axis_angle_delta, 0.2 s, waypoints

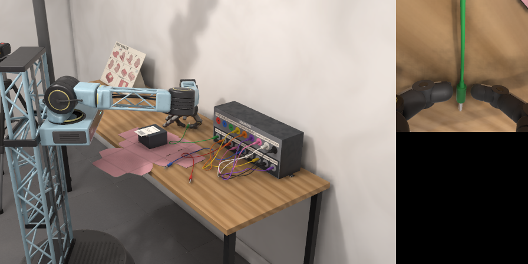R 578 521 7, -2 28 -96, -98 20 8, 23, tips 0 -24 158, 30 125 157, 0 22 160, -30 124 157. Base. Camera 611 -1929 1112, 1 91 -42, 100 -1 0

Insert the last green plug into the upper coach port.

position: 0.0 0.0 -0.2; rotation: 0.43 -0.89 0.16 0.1; thumb: 0.0 0.0 0.0; index: 0.0 0.0 0.0; middle: 0.0 0.0 0.0; ring: 0.0 0.0 0.0
